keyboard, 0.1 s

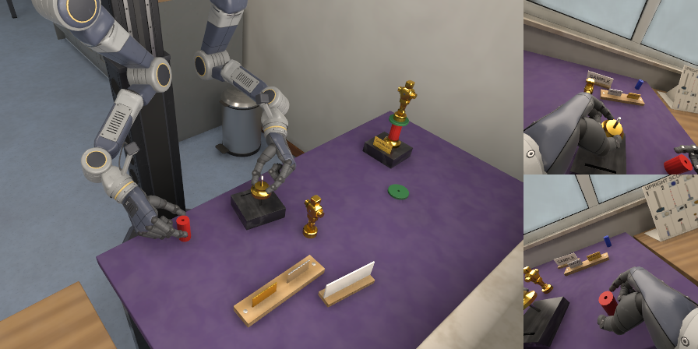R -157 725 660, 80 57 16, 20 0 -98, 32, tips 15 14 124, 15 79 125, 6 44 75, -10 40 66, -22 39 60. L 34 672 747, -52 58 -63, -78 -1 63, 18, tips 15 -24 124, 15 -68 125, 6 -45 63, -10 -42 56, -22 -42 51. Base. Camera 774, 3 65 76, 100 -5 0

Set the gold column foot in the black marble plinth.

L> f10 x15
